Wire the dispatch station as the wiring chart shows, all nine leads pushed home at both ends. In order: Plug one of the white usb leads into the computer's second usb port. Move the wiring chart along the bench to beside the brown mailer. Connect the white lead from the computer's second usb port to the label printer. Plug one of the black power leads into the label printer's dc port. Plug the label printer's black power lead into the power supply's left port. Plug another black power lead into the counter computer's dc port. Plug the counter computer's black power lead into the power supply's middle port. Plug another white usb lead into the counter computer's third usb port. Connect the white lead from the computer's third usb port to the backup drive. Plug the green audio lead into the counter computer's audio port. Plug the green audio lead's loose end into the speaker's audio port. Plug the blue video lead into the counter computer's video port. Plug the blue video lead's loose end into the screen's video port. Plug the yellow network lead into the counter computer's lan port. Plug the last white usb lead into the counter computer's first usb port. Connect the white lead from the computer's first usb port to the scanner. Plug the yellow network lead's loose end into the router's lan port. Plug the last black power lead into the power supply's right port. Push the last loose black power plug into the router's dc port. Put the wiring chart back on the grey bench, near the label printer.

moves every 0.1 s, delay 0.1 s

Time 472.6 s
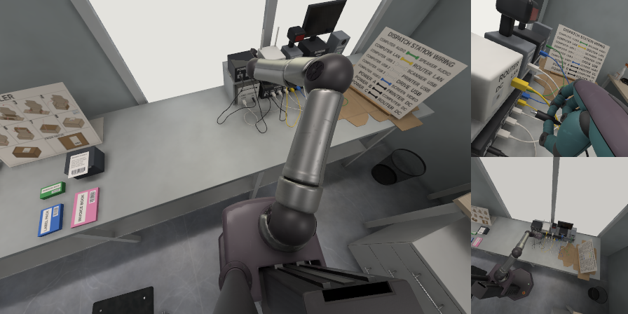C561 R551640438519591538591469528000t518535606i519556608m506545563r490543556l478542551e549562336 E494561

Rt501506497
R500499500
R498499505
R496499511
R493499517
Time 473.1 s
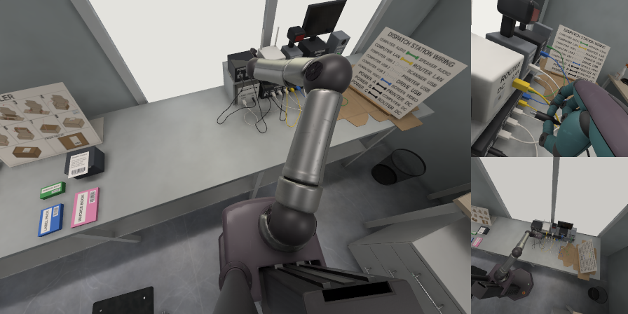C561 R550640439519590538591469528001t518535606i519556608m506545562r490543556l478542551e549564337 E494561

R492499520
R492499521
R493499520
R494499518501500500500
R494499515
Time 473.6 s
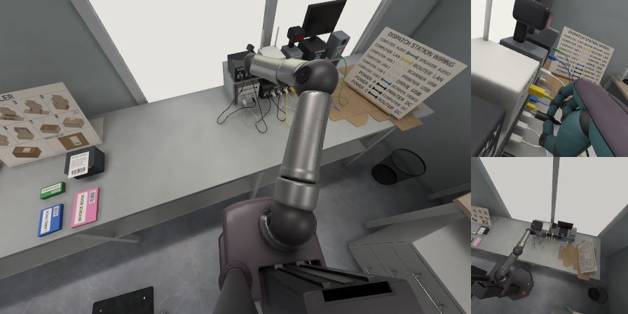C561 R547640447519591538591469528001t518535606i519556608m506545562r490543556l478542551e545570341 E494561

R496499511
R496498509
R497498506
R497497504
Rm500500501
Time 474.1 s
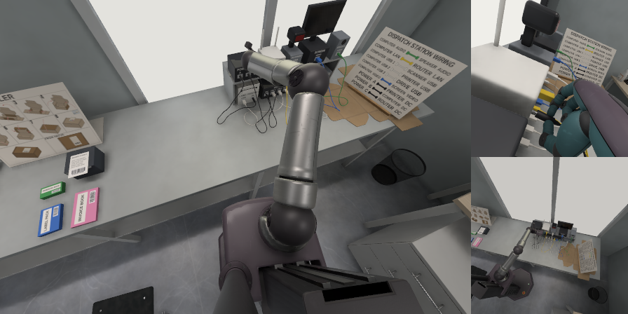C561 R546640451519590538591469528001t518535606i519556608m506545562r490543556l478542551e543573343 E494561

Rt502508496i501492495
Rt502510495i501491494
Rt502511494i501490493
Rt502512494i502489493
Rt503514493i503487492
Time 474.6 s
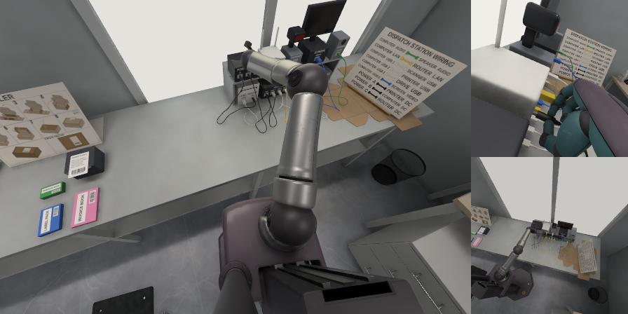C561 R545640451519590538591469528000t518535606i519556608m506545563r490543556l478542551e543573344 E494561

R499498501t503516491i503485490
R497498502t503520488i503482487
R495497504i504481487
R493497506t504521487
R492497508
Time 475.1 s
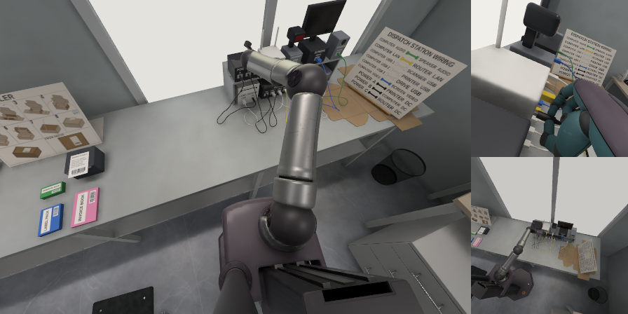C561 R545639452520590538591468528000t517536606i519556608m506545563r490543556l478542551e542573344 E494561

R492498509
R492498510
R493499509
hold
Rt505520487i505480485
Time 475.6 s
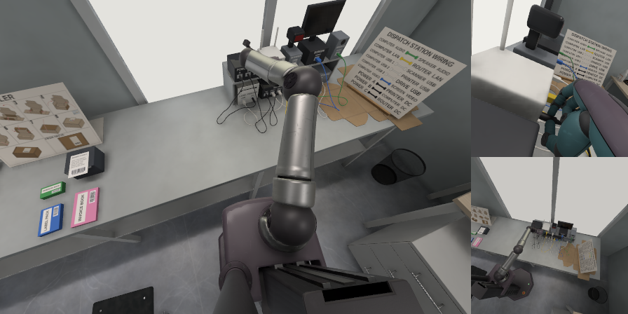C561 R544639454520590538591468527000t515537606i518556608m506545563r490543556l478542551e540576346 E494561

hold
hold
R499498499
R503499495
R503499494
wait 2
